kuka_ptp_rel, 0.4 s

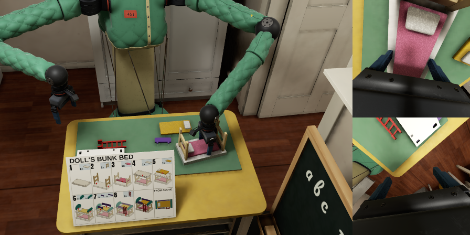R joints 71 74 -72 121 -95 92 -8, 630 -424 232, 0 0 -100, 81 -59 0, 110. L joints 92 38 -118 95 -91 64 -29, 802 189 45, 0 0 -100, -100 -7 0, 94. Torso joints 709. Base. Camera 1832 -282 1360, -67 21 -71, 26 97 4

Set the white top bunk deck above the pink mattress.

R: PTP_REL {A1 -0.41, A2 -0.39, A3 -0.12, A4 -0.62, A5 -0.29, A6 -0.58, A7 0.51}
R: GRIP(70.0)
L: PTP_REL {A1 1.07, A2 0.46, A3 0.57, A4 0.81, A5 0.66, A6 1.16, A7 0.00}
L: GRIP(94.1)
